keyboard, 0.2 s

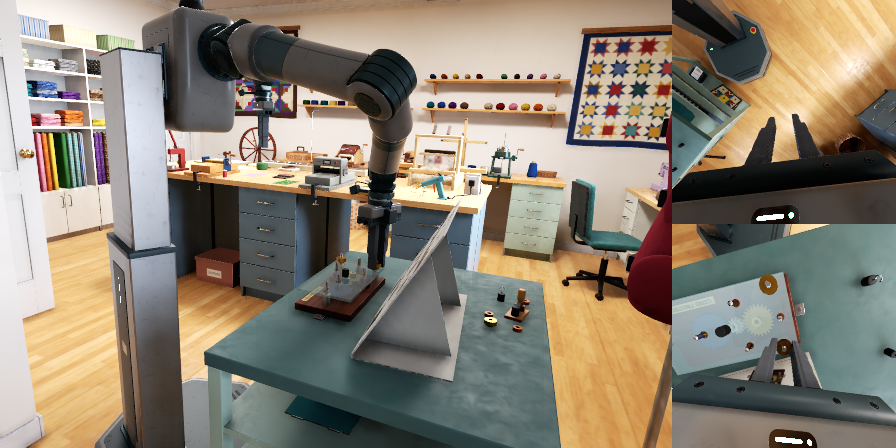R 127 374 1091, 0 100 0, 71 0 70, 25. L -289 103 1714, 0 100 0, -46 0 89, 31. Base. Camera 442, 1 24 97, 100 -4 0

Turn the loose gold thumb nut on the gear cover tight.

R> e22 x25
